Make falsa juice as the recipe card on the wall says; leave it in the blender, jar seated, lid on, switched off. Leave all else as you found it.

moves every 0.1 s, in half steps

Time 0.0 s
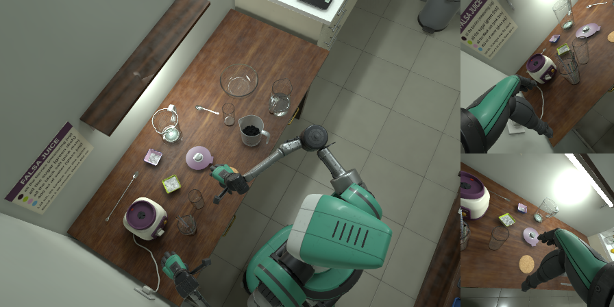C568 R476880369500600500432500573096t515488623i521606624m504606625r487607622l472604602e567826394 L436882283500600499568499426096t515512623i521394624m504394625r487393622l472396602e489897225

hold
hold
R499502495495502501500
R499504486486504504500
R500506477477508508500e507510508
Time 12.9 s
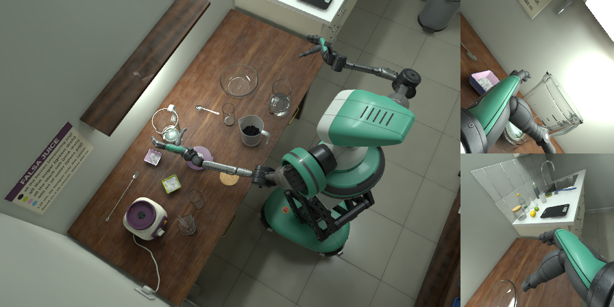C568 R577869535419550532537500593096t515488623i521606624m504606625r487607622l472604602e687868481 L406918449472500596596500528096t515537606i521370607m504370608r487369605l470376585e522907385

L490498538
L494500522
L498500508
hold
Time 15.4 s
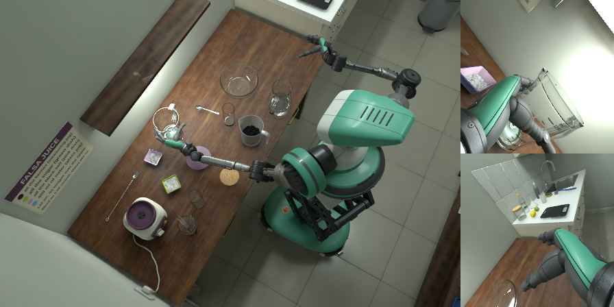C568 R577869535419550532537500593096t515488623i521606624m504606625r487607622l472604602e687868481 L405918454472500596596500528096t515536607i521394624m504398625r488399621l472401605e520904389

Lt502455520i499535506m500517501r500509501
Lt502457515i499527504r500509501
Lt501460509i499525499m500518498r500508501l500502501
Lt501452504i500528495m500516497r500506500l500506503
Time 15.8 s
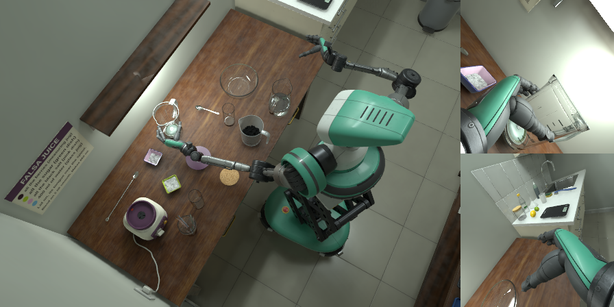C568 R577869535419550532537500593096t515488623i521606624m504606625r487607622l472604602e687868481 L405918454472500596596500528093t516518620i520410628m504410626r488408622l472401605e520904389

Lt500451502i500529494m500516497r500506500l500511504
Lt499450501i500531494m501517497r500506499l500512503
Lt502458492i500527491m501523496r500506499l500512502
Lt504465484i499526491m501528495r500507499l500513500
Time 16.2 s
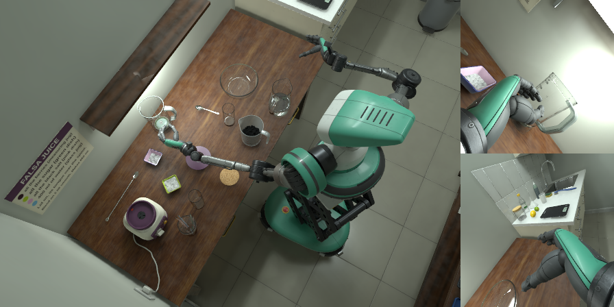C568 R577869535419550532537500593096t515488623i521606624m504606625r487607622l472604602e687868481 L405918454472500596596500528002t516460621i521448620m505436622r488416621l472417609e520904389

Lt499509502i501490504m499499503r500502500l500502500
Lt499511505i499490506m499490505r500505500l500503500
Li498494504m499493504r500505500l500505500
Lt500502502m500504501l500505500
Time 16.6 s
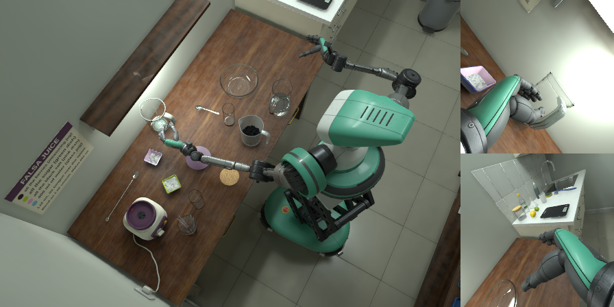C568 R577869535419550532537500593096t515488623i521606624m504606625r487607622l472604602e687868481 L405918454472500596596500528016t515469625i521440625m504435626r488423621l472424609e520904389

Lt500496500i500505500r500505500l500505500
Lt500495500i500505500m500506500r500505500l500505500
Lt500495500i500505500m500506500
Lt500496500i500506500m500506500r500504500l501505500
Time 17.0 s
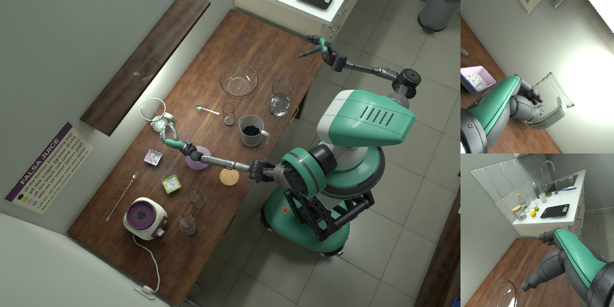C568 R577869535419550532537500593096t515488623i521606624m504606625r487607622l472604602e687868481 L405918454472500596596500528004t515464625i521446626m504443626r488428621l472429609e520904389

Lt500495500m500506500r500504500l501505500
L500496496t500503500i500494500m500497500r500512500l500508500
L499484481t500510500i500486500m500489500r500505500l500501500
L498472464t500515500i500481500m500484500r500496500l500492500
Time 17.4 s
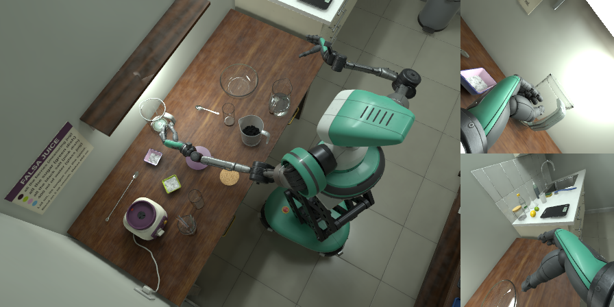C568 R577869535419550532537500593096t515488623i521606624m504606625r487607622l472604602e687868481 L405916452472500596596500528014t515468625i521439626m504439626r488436621l472435609e520905387

L500466452496498495500t500517500i500481500m500482500r500486500l500487500e506524437
L504464449494498490500t500514499i500486499m500486499r500487500l500487500e512524440
L507462448491496488500e521518471
L502458444488494484500t500504500e528510512
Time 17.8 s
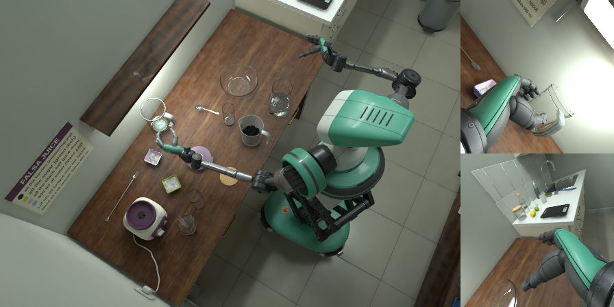C568 R577868534419550532537500593096t515488623i521606624m504606625r487607622l472604602e687869481 L405909441471508595595495530046t515483624i521422625m504422625r488422621l472420610e523909377

L499458437481490480500m500499500e524504526
L498458439478486478500e514500524
L498458451475482479500e502496520
L498462464476478482500e498492520
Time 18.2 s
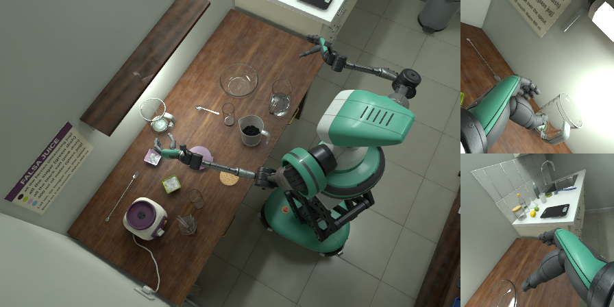C568 R577869535419550532537500593096t515488623i521606624m504606625r487607622l472604602e687869481 L405902429463527589590487541047t515484625i521422625m504422625r488422621l472420610e526909382

L501466475477476484500e494492518
L505474484476476486500e494492515
L506478490476474486500e492492514
L507480492477474487500e489490512
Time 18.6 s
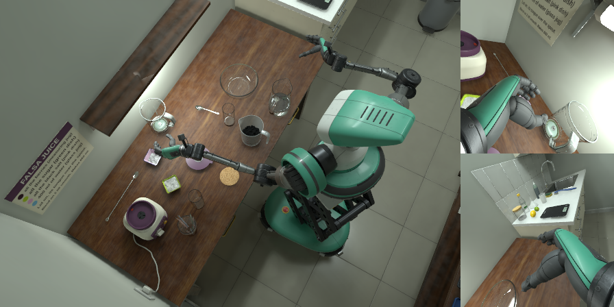C568 R577869535419550532537500593096t515488623i521606624m504606625r487607622l472604602e687868481 L405898426453543577581487557047t515484625i521422625m504422625r488422621l472420610e525908385

L508484493477474487500e484490507
L510486494479474488500e482490503
L512490495479472488500e478490499
L513492498479472488500e473486498
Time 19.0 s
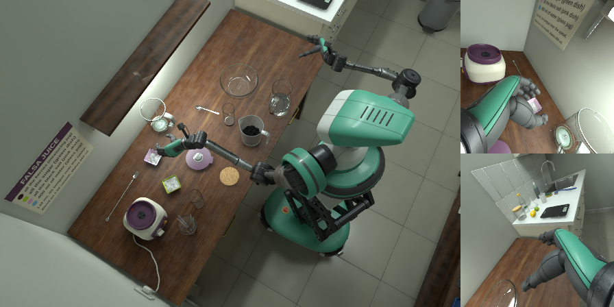C568 R577869535419550532537500593096t515488623i521606624m504606625r487607622l472604602e687869481 L407895423443560557565491575047t515484625i521422625m504422625r488422621l472420610e522906386

L514492496477472487500e470484499
L514492496479474488500e474482506
L512496495482476487500
L510496499487480490500
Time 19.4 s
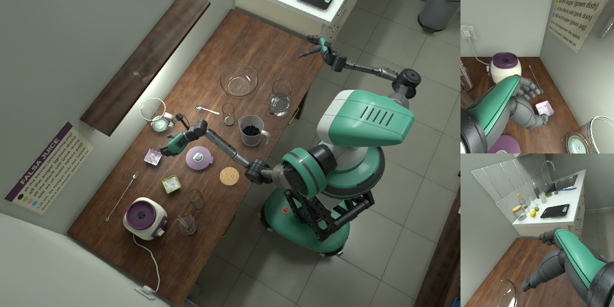C568 R577869535419550532537500593096t515488623i521606624m504606625r487607622l472604602e687869481 L409894421440571536550497587047t515484625i521422625m504422625r488422621l472420610e517902388

L508498498488484493500
L505498499493490496500
hold
hold
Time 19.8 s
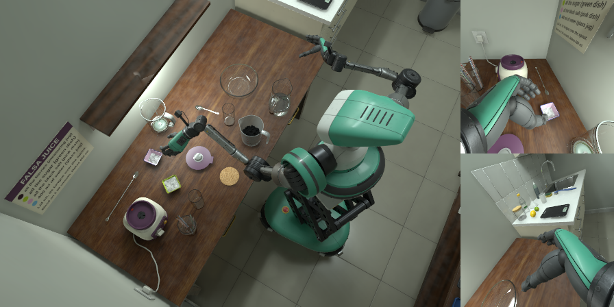C568 R577869535419550532537500593096t515488623i521606624m504606625r487607622l472604602e687869481 L410894421440574530544500590047t515484625i521422625m504422625r488422621l472420610e515900390

hold
hold
L502500501
L502502501
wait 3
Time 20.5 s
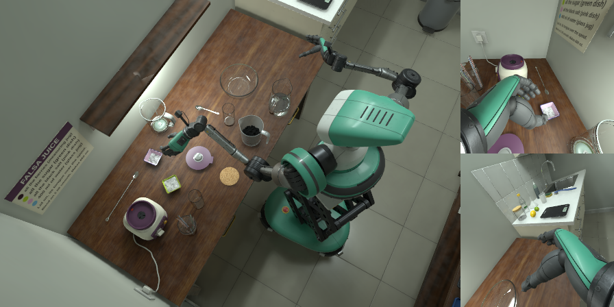C568 R577869535419550532537500593096t515488623i521606624m504606625r487607622l472604602e687869481 L411895421440574530544500590047t515484625i521422625m504422625r488422621l472420610e516900390

B500502497
B500511486
L500500500 B501524468
B501537451
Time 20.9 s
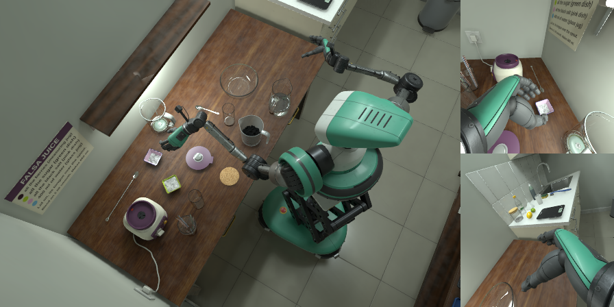C568 R581869534421550535540500591096t515488623i521606624m504606625r487607622l472604602e687869475 L410894427441574532548500588047t515484625i521422625m504422625r488422621l472420610e512900392

B502542445
B501539450
B501527464
hold
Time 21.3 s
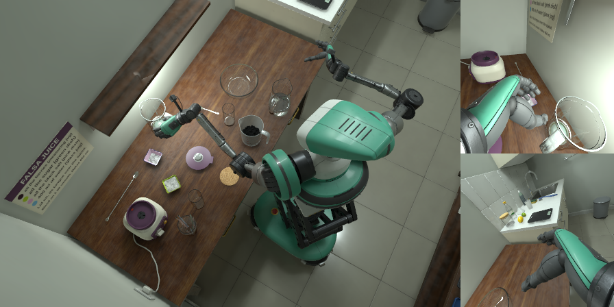C568 R586868527427550546553499585096t515488623i521606624m504606625r487607622l472604602e685869455 L401896446447574541560499580047t515484625i521422625m504422625r488422621l472420610e501900397

hold
hold
hold
hold
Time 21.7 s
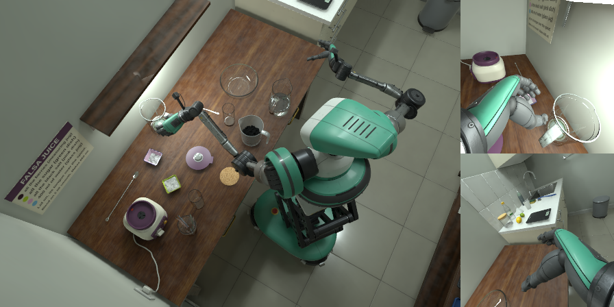C568 R588869528426550546553500585096t515488623i521606624m504606625r487607622l472604602e686869455 L404894447446574540560500580047t515484625i521422625m504422625r488422621l472420610e501900397

hold
hold
hold
hold
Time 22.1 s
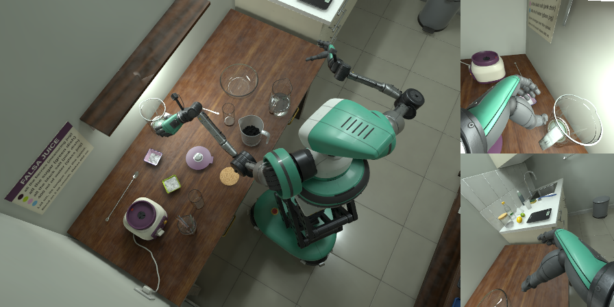C568 R587869528427550546553500585096t515488623i521606624m504606625r487607622l472604602e685869455 L403895447446574540560500580047t515484625i521422625m504422625r488422621l472420610e501900397

hold
L496500500t500499500l500499500
L478500501t500494500i500505500m500505500r500505500l500504500
L460500505l500505500
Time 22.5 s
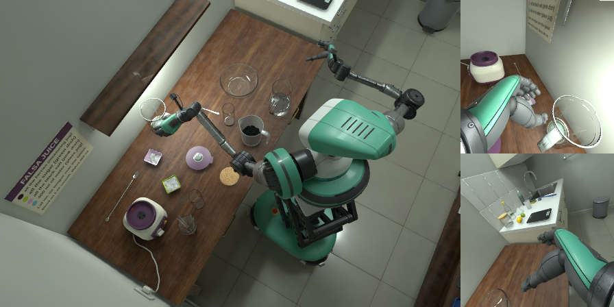C568 R587868528427550546553500585096t515488623i521606624m504606625r487607622l472604602e685869455 L400895447446574540560500580042t515481625i521425625m504424625r488424621l472422610e500900397

L443504511t500495500m500505500r500505500l500503500
L436512519t500495499i500504500m500505500r500505500l500504500
L441522526500500500500t500497499i500504500l500504500
L453532529t500495499i500502500m500501500l500504500
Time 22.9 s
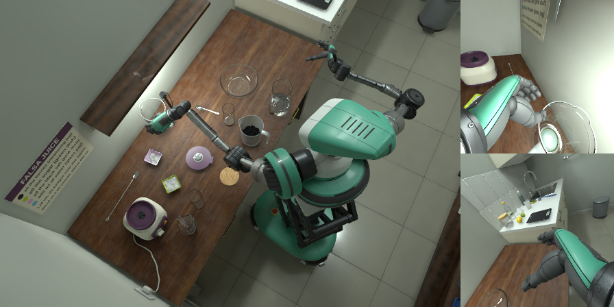C568 R587869528427550546553500585096t515488623i521606624m504606625r487607622l472604602e685869455 L390897451447574540560499580032t515476624i521429625m504430625r488429621l472426610e493893401

L462536526t502479495i500510498m500504499
L470536524t500499500i500501500m500501500
L475532520t501488497i500508499m500505499
L477530517t499511503i500496502m500499501
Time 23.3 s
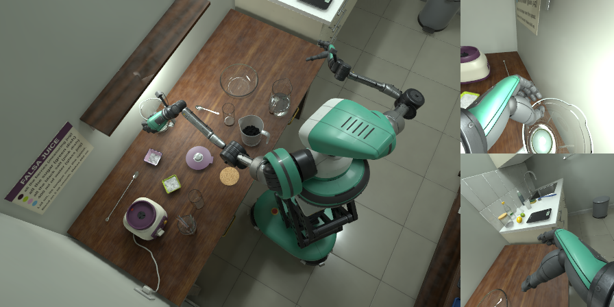C568 R587869528427550546553500585096t515488623i521606624m504606625r487607622l472604602e685869455 L382906456447574540560500580015t516465622i521436624m504433624r488430621l472428610e489887404

L479528516t499509502i500496501
L483526513
L489516507
hold
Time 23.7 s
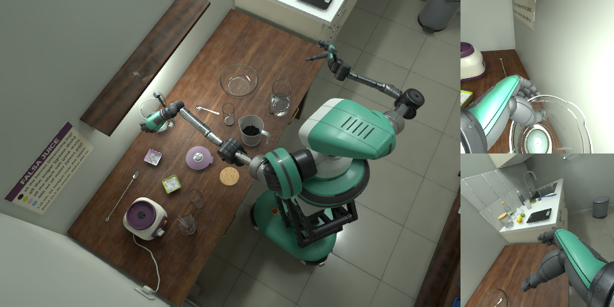C568 R587869528427550546553500585096t515488623i521606624m504606625r487607622l472604602e685869455 L379910458446574540560499580029t515475624i521431625m504431625r488430621l472428610e487882405

hold
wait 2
Lt500497500i500503500m500503500r500502500l500503500
Lt500495500i500505500m500505500r500505500l500505500
Lt500495500i500505500m500505500l500505500
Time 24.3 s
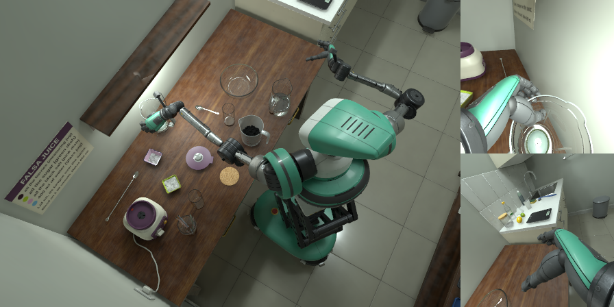C568 R587869528427550546553500585096t515488623i521606624m504606625r487607622l472604602e685869455 L379910458446574540560499580025t515473624i521433626m504434626r488432621l472431610e487882405

Lt500496500i500505500m500506500r500505500l500506500
Lt500496500i500505500m500506500r500505500l500506500
Lt500496500i500506500m500506500r500505500l500506500
Lt500496500i500506500m500506500r500505500l501506500
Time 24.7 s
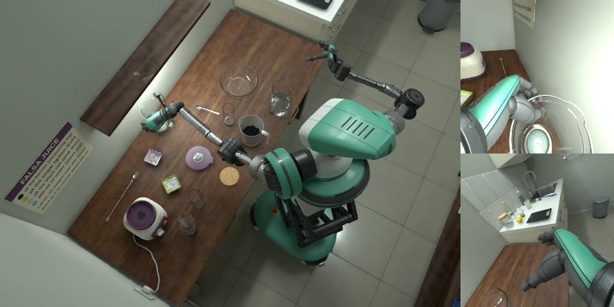C568 R587869528427550546553500585096t515488623i521606624m504606625r487607622l472604602e685869455 L379910458446574540560499580012t515468624i521440626m504441626r488439622l472438610e487882405

Lt500496500i500506500m500506500r500505500l501506500
Lt500496500i500506500m500506500r500505500l500506500
Lt500496500i500506500m500505500r500505500l500505500
Lt500495500m500501499r500505500
